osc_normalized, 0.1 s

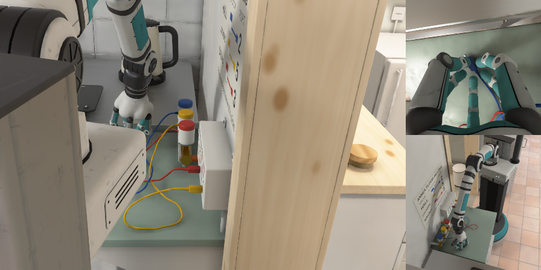R 735 146 28, 19 19 -96, -68 -68 -27, 27, tips 0 -22 147, 20 -7 146, 13 18 147, -13 17 147, -20 -7 146. Base. Camera -324 -282 625, 87 18 -46, 23 -97 6

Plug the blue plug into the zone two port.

[0.002, 0.000, -0.019, 0.000, 0.000, 0.000, 0.65, 0.000, 0.000, 0.000, 0.000, 0.000, 0.000, 0.000, 0.000, 0.000, 0.000, 0.000, 0.000, 0.000, 0.000, 0.000, 0.000, 0.000, 0.000]
